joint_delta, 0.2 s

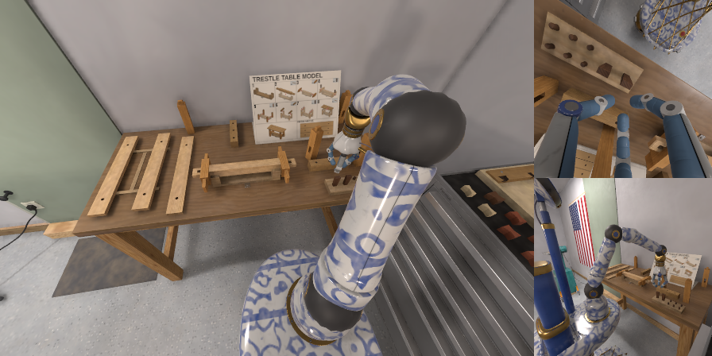R joints 31 20 7 99 -2 62 -113, 465 -190 114, -1 1 -100, 1 100 1, 25, tips 0 -22 145, 17 10 145, -17 10 145. Torso joints 474. Base. Camera 16 140 643, 63 -9 -77, -14 -99 0

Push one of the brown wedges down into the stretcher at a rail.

R530510489505499483462509t500497501i505503502m495503502 B500500500
